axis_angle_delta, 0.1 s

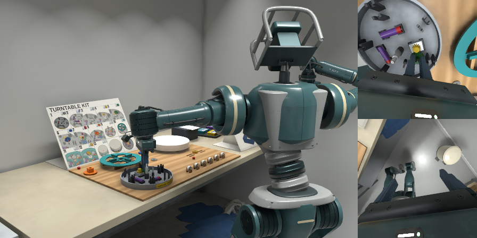R 307 -293 263, -1 0 -100, 0 -100 0, 110. L 255 480 50, 0 -1 -100, 99 10 0, 12. Base. Camera -1096 687 531, 95 -25 -20, -25 -97 1

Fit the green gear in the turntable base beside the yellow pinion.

right position: 0.0 0.0 0.0
left position: 0.0 0.0 -0.1; rotation: 0.00 0.00 -1.00 0.5; gripper: 2.7
base: 0.0 0.0 0.0
